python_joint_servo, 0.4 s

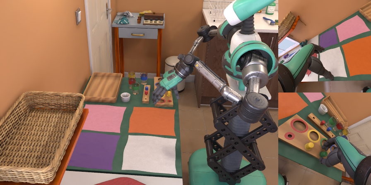R joints 59 59 -87 126 22 -75 76, 410 -171 819, -4 -11 -99, 100 1 -4, 34, tips 15 22 124, 24 71 126, 6 72 126, -10 40 66, -21 39 60. L joints 27 77 -11 135 55 -89 61, 426 305 1035, 0 0 -100, -95 -30 0, 96, tips 15 12 123, 21 -106 124, 4 -106 125, -13 -107 122, -28 -104 102. Torso joints 276. Base. Camera 437 1499 1782, 8 -85 -52, -99 -10 1
right.servo_j([1.035, 1.026, -1.512, 2.207, 0.391, -1.307, 1.322])
right.gripper.move(0.034)
right.move_thumb(0.015, 0.022, 0.124)
right.move_index(0.024, 0.071, 0.126)
right.move_middle(0.006, 0.072, 0.126)
right.move_ring(-0.010, 0.040, 0.066)
right.move_little(-0.021, 0.039, 0.060)
left.servo_j([0.466, 1.339, -0.199, 2.355, 0.960, -1.557, 1.068])
left.gripper.move(0.096)
left.move_thumb(0.015, 0.012, 0.123)
left.move_index(0.021, -0.106, 0.124)
left.move_middle(0.004, -0.106, 0.125)
left.move_ring(-0.013, -0.107, 0.122)
left.move_little(-0.028, -0.104, 0.102)
torso.move(0.276)
base.move(0.000, 0.000, 0.000)

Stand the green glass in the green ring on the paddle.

right.servo_j([1.095, 1.047, -1.512, 2.253, 0.451, -1.340, 1.313])
right.gripper.move(0.070)
right.move_thumb(0.015, 0.004, 0.125)
right.move_index(0.024, 0.090, 0.126)
right.move_middle(0.006, 0.091, 0.126)
left.servo_j([0.465, 1.339, -0.199, 2.355, 0.959, -1.556, 1.068])
